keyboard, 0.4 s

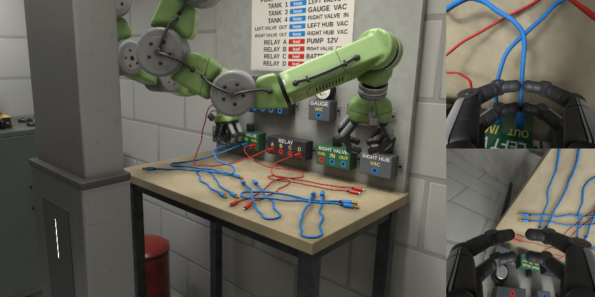R 336 217 979, 7 91 40, -98 0 19, 13, tips 18 -15 130, 18 14 130, -18 15 130, -18 -14 130. L 26 335 1578, 12 99 -8, -68 14 72, 2, tips 18 10 130, 18 -8 130, -18 -9 131, -18 10 130. Base. Camera 395, 0 21 98, 100 0 0

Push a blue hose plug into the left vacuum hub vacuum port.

L> a26 r54 s21 z14 thumb 0 3 1 index 0 -5 1 middle 0 -5 2 ring 0 4 1
